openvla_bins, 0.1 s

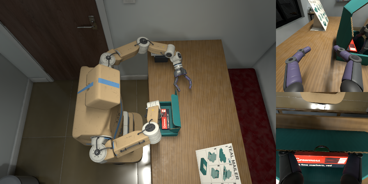R 152 205 1521, 17 38 91, -2 -92 39, 105, tips 0 -62 146, 0 60 146. L 333 -26 1466, 25 96 -8, -97 25 -8, 65, tips 0 41 146, 0 -40 146. Base. Camera 1501, -3 -39 -92

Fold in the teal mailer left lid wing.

128 128 128 128 128 128 214 128 128 128 128 128 128 128 128 128 128 128 128 132 128 128 128 128 128 128 128 128 128
